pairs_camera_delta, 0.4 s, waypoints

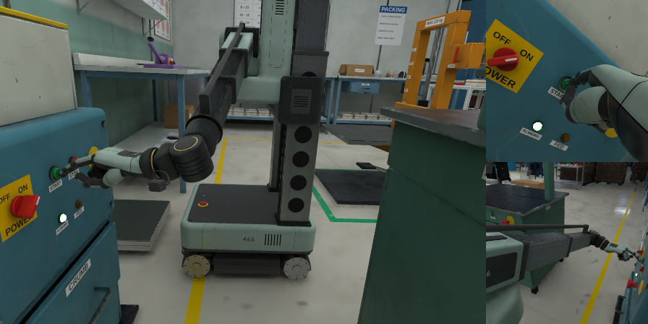R -315 61 612, -66 68 33, -73 -68 -7, 0, tips 32 78 95, 29 109 122, 6 40 64, -10 38 59. Camera 851, 4 -96 -29

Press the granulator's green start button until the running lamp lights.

position x=+33 y=-2 z=-1 rotation rx=+0.2 ry=+0.1 rz=-0.4 thumb thumb_x=+0 thumb_y=+0 thumb_z=+0 index index_x=+1 index_y=+6 index_z=-2 middle middle_x=+0 middle_y=+0 middle_z=+0 ring ring_x=+0 ring_y=+0 ring_z=+0
